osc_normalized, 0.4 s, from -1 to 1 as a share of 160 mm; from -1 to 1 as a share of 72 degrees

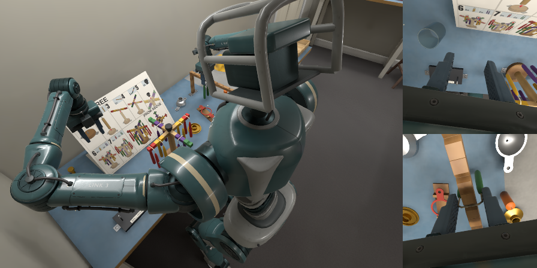R 549 -341 136, 0 0 -100, 12 -99 0, 35. L 500 285 256, 0 -1 -100, 1 -100 1, 46. Base. Camera -150 354 851, 47 -44 -76, -70 -71 -3

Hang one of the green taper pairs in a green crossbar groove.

[0.000, 0.000, 0.111, 0.000, 0.000, 0.000, 0.44, 0.000, 0.000, 0.000, 0.000, 0.000, 0.000, 0.17, 0.000, 0.000, 0.000]
